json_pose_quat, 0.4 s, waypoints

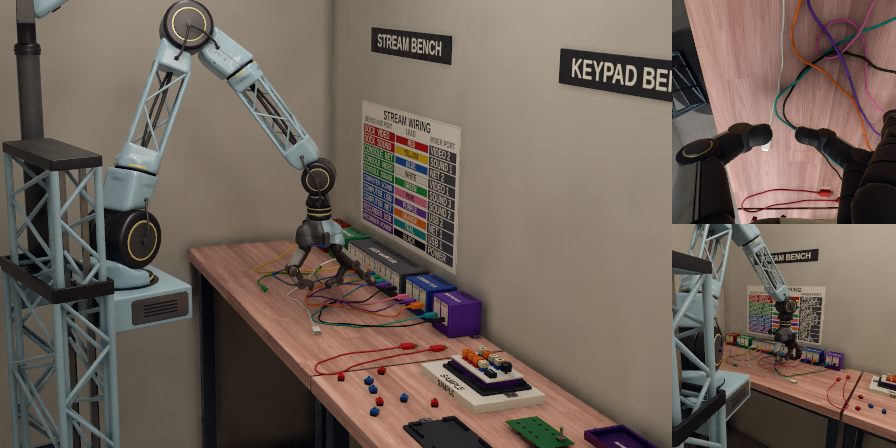R 514 -135 86, 1 1 -100, 95 -30 1, 27, tips 0 -26 158, 30 124 157, 0 24 160, -30 125 157. Base. Camera -899 -2158 818, 57 79 -23, 81 -58 1
{"arm": {"position": [0.514, -0.135, 0.086], "rotation": [0.002, 0.805, 0.593, 0.008], "gripper": 0.027, "thumb": [0.000, -0.026, 0.158], "index": [0.030, 0.124, 0.157], "middle": [0.000, 0.024, 0.160], "ring": [-0.030, 0.125, 0.157]}, "base": [0.000, 0.000, 0.000]}

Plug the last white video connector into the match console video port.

{"arm": {"position": [0.459, -0.200, 0.036], "rotation": [0.007, 0.851, 0.524, 0.002], "thumb": [0.000, -0.027, 0.158]}}
